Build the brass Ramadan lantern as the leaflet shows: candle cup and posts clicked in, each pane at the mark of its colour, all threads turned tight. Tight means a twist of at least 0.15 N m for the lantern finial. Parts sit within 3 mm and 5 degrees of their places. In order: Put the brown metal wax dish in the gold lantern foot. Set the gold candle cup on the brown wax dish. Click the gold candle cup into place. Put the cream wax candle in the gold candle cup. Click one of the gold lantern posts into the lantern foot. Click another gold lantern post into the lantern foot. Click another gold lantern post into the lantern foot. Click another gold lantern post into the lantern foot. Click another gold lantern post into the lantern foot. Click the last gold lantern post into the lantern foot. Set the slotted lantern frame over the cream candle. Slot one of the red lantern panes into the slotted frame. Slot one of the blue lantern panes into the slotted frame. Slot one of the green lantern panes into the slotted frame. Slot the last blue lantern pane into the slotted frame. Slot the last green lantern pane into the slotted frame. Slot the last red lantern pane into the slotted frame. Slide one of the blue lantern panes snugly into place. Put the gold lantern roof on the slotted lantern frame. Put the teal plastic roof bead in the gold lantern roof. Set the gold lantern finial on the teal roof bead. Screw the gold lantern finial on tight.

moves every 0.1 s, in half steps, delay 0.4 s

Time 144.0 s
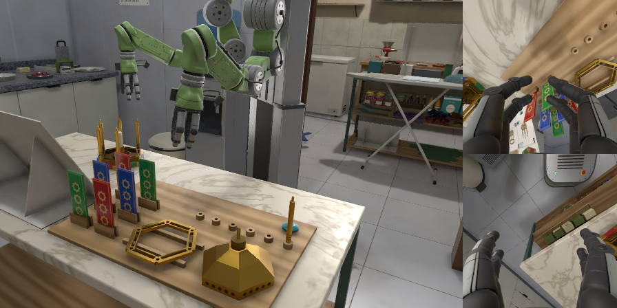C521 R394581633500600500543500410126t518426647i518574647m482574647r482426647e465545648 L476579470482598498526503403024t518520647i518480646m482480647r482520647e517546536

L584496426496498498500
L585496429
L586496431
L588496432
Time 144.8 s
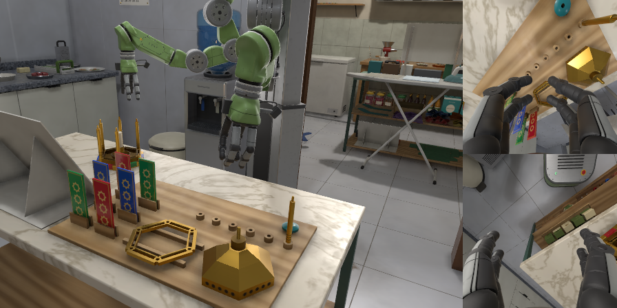C521 R394581633500600500543500410126t518426647i518574647m482574647r482426647e465545648 L511578439482598497527502404024t518520647i518480646m482480647r482520647e527538514

L577514449
L550524468
L521530487
L504526500
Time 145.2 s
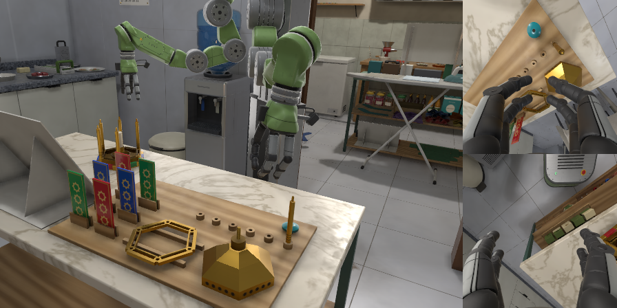C521 R395581633500600500543500410126t518426647i518574647m482574647r482426647e465545648 L529578425483598496528501404024t518520647i518480646m482480647r482520647e535532503

L501514503
L501504503
hold
hold
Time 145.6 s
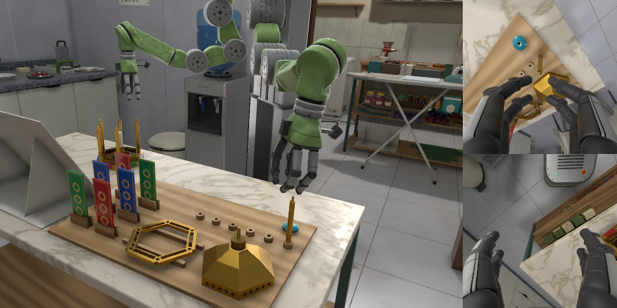C521 R395581633500600500543500410126t518426647i518574647m482574647r482426647e465545648 L536584420483598496528501404024t518520647i518480646m482480647r482520647e538532499

hold
hold
L498498504
L498498506
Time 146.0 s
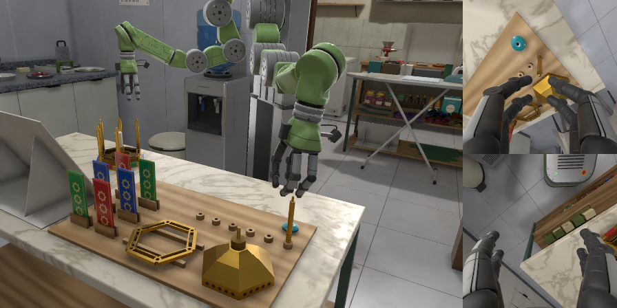C521 R394581633500600500543500410126t518426647i518574647m482574647r482426647e465545648 L536585420483598495529500404024t518520647i518480646m482480647r482520647e538533499

hold
L500496504
hold
hold
L501508503
